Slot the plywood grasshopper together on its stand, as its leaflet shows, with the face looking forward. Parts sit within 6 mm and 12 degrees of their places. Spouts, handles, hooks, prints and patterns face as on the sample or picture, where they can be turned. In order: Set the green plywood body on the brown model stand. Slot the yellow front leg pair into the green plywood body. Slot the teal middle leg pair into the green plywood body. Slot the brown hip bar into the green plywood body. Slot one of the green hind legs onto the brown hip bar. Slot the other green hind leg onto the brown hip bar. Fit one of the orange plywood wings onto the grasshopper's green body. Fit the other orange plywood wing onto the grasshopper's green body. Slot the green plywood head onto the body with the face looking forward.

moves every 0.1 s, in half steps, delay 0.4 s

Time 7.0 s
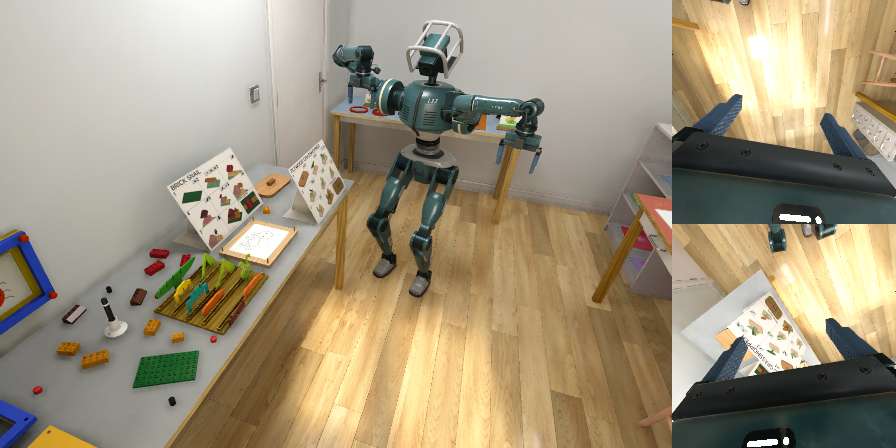C533 R530625684500600500578500437110e509585755 L667645572500600499578500437110e619604629

B511507495
B514510494
B518513493
B521515491
B525517489
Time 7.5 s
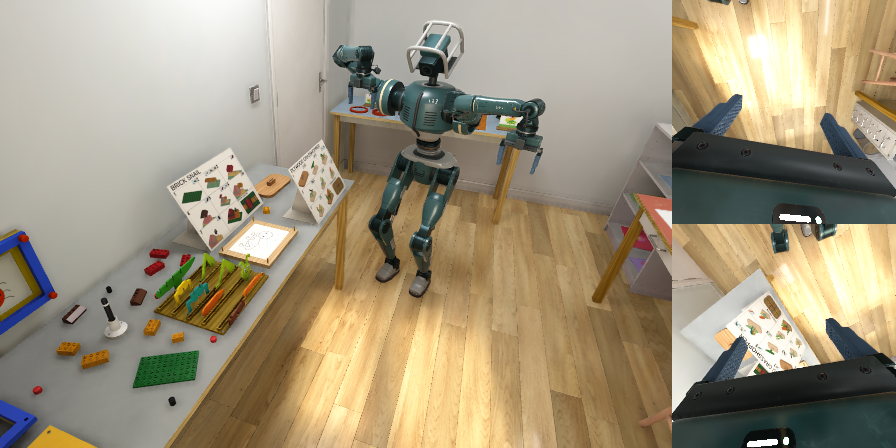C533 R530625683500600500577500437110e510585754 L667645569500600499577500437110e619604627

B528519488
B531521487
B534523486
B537525484
B541527483
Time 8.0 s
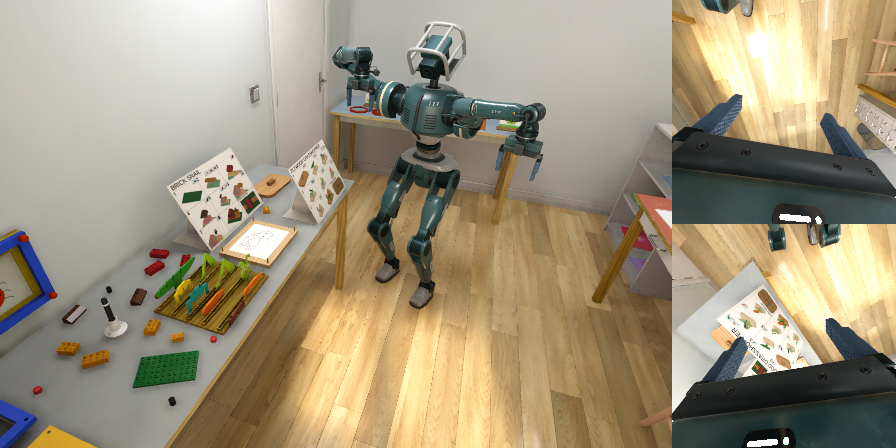C533 R528625673500600500575500434110e509585745 L660645555500600499575500434110e615604615

B544529481
B546530481
B548532480
B550533479
B553535477
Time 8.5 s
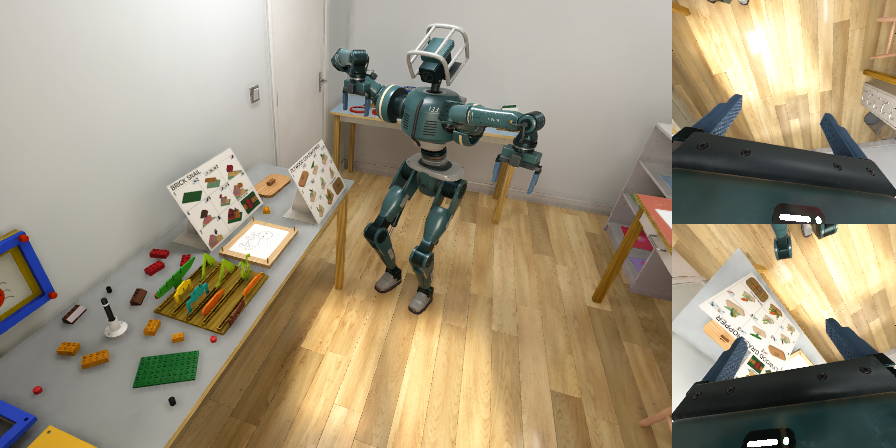C533 R522625655500600500571500430110e508585729 L648645530500600499572500430110e606604594

B554536477
B556537477
B558538476
B559539475
B560539474
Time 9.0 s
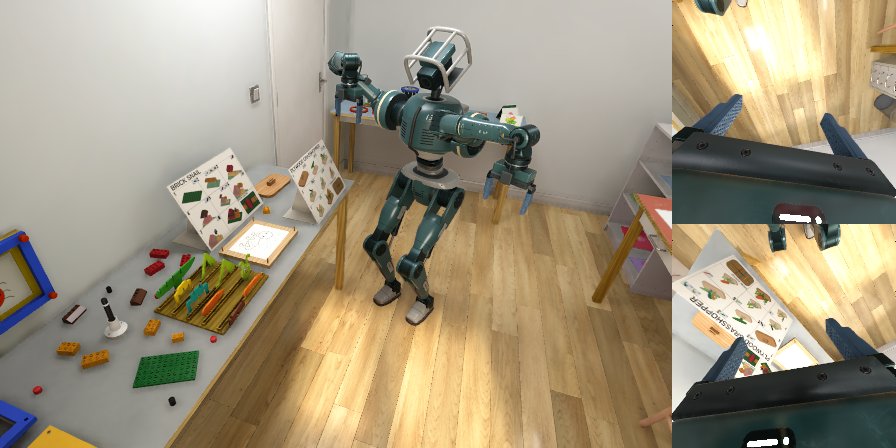C533 R513625632500600500566500425110e504585707 L629645498500600499566500425110e593604565

B561540474
B561540474
B562541474
B562540474
B562541474
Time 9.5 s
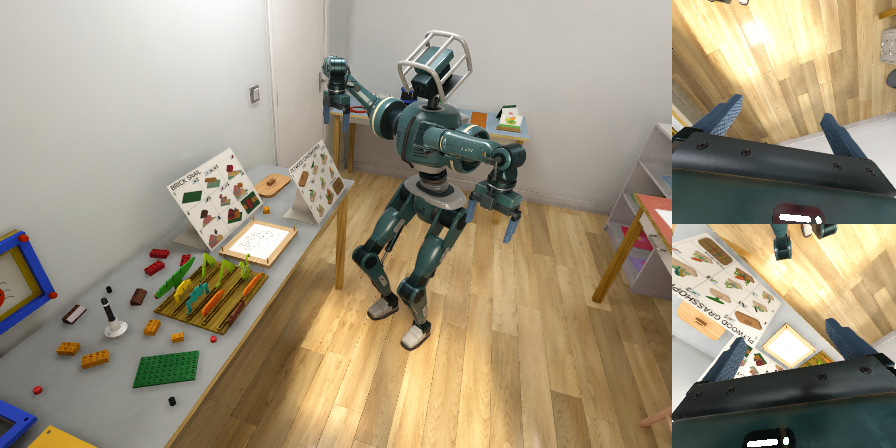C533 R500625606500600500559500419110e499585682 L603645462500600500559500419110e574604532

B561540475
B561540475
B560539475
B559539475
B558538475
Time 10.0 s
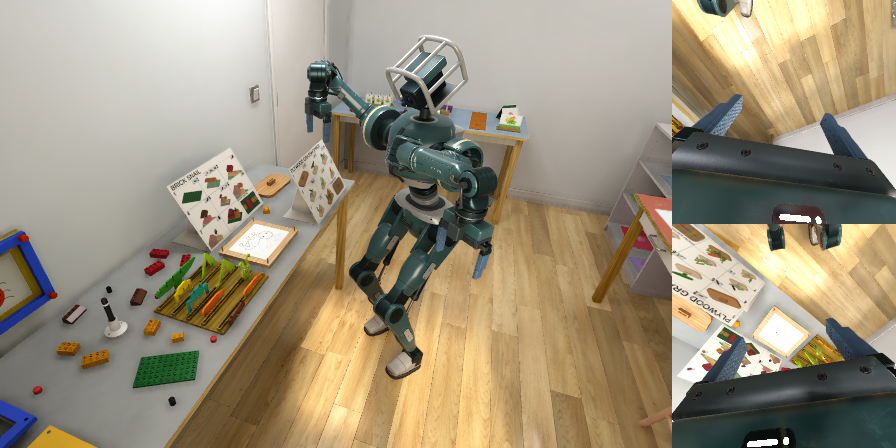C533 R484625580500600500551500414110e490585656 L573645427500600500551500414110e550604499

B557538476
B555537477
B553535478
B551533478
B550532479
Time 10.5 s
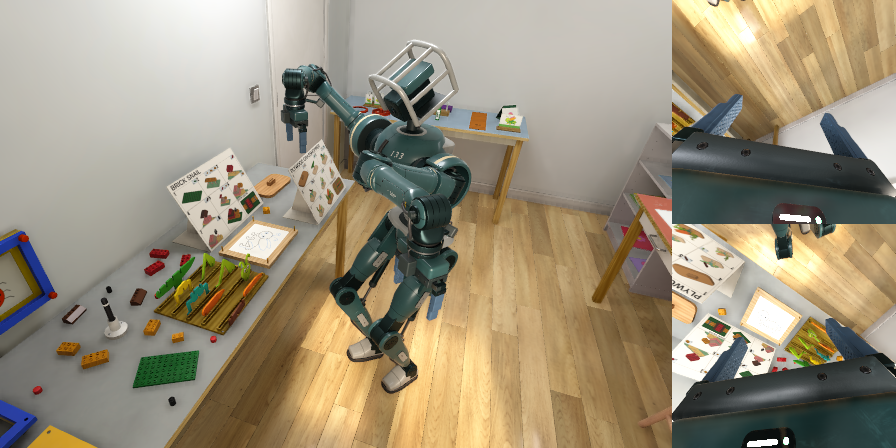C533 R466625556500600500543500410110e479585631 L541645396500600500543500410110e525604470

B547531480
B544530481
B541528483
B539526484
B536524485
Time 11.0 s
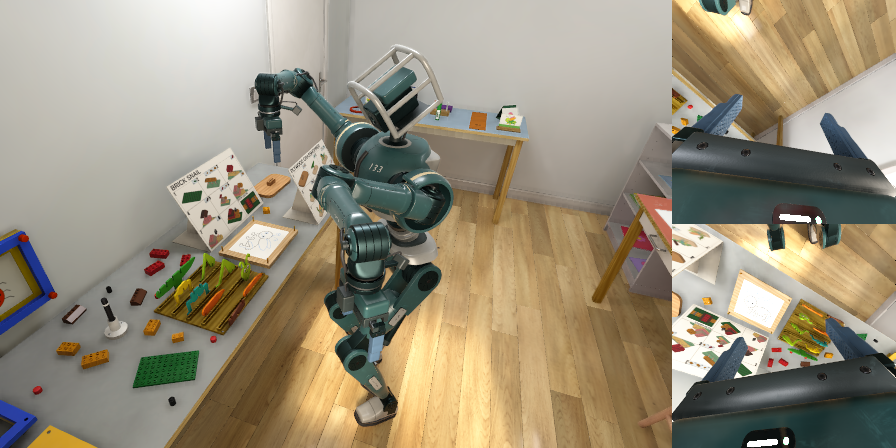C533 R449625537500600500536500407110e467585610 L511645371500600500536500407110e500604446

B532522486
B529520487
B526517489
B523515491
B519513492
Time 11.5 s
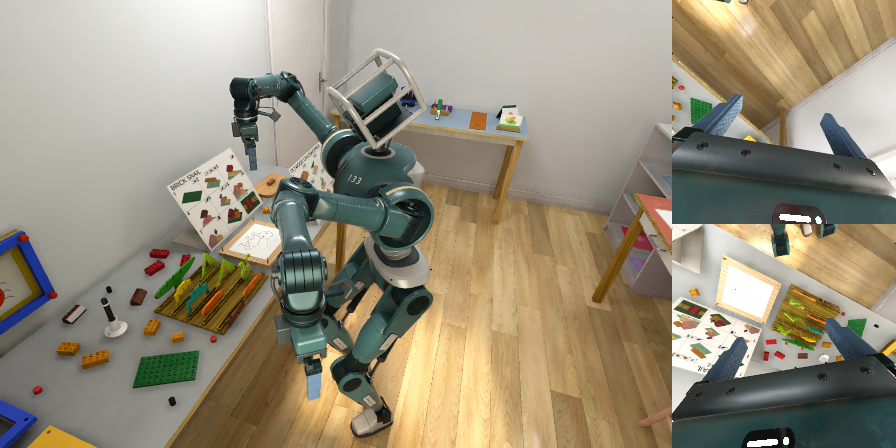C533 R434625523500600500530500405110e457585595 L486645354500600500530500405110e479604429

B515511493
B512508495
B509506497
hold
hold
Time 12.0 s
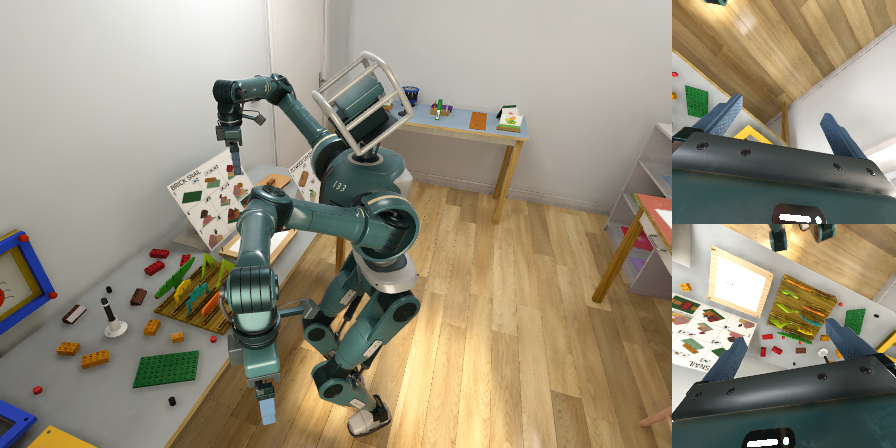C533 R426625516500600500526500404110e450585586 L471645344500600500527500404110e466604419

hold
hold
hold
hold
hold
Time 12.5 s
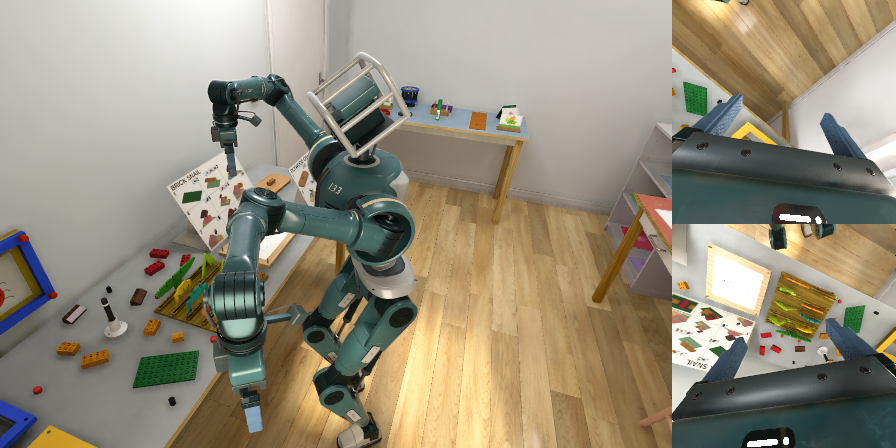C533 R424625514500600500526500403110e448585583 L468645342500600500526500403110e462604416

hold
hold
R499498504500502500500
R497494510498506501500
R495490517497510503500
R494488521497514503500e517496520
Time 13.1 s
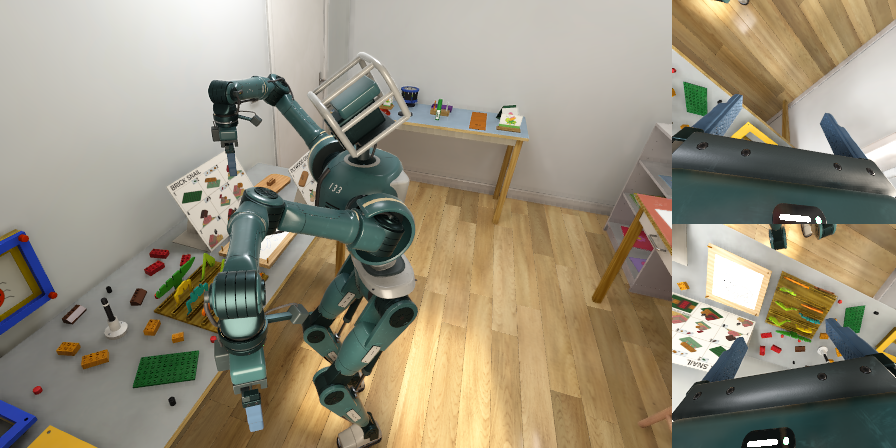C533 R424625514500600500526500403110e448585583 L468645342500600500526500403110e462604416

R492486527495518503500e522494523
R491484531493520504500e525498530
R491482537491524504500e527500535
R490478541491526504500e533502539
R491476545488530505500e536504542
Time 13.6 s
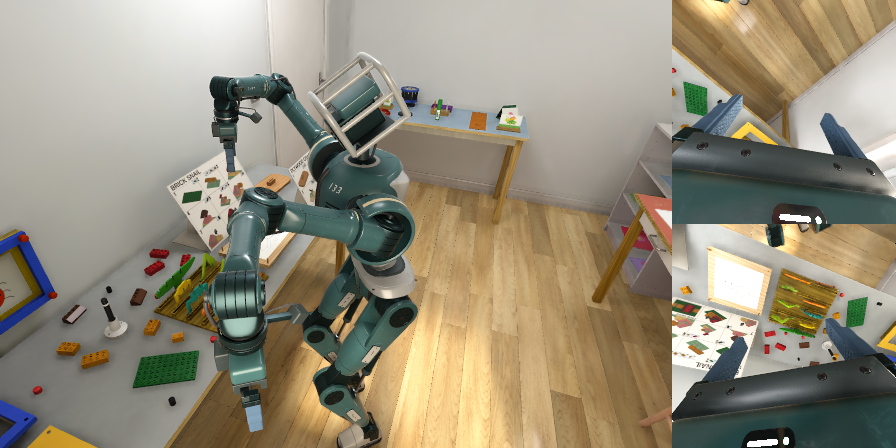C533 R423623517498600498518498402110e450585586 L468645342500600500526500403110e462604416

R494476550486532504500e539510547
R495478555482534503500e542514550
R496480557481534501500e544520550
R498480558479536500500e544524550
R502482557475538499500e545532553
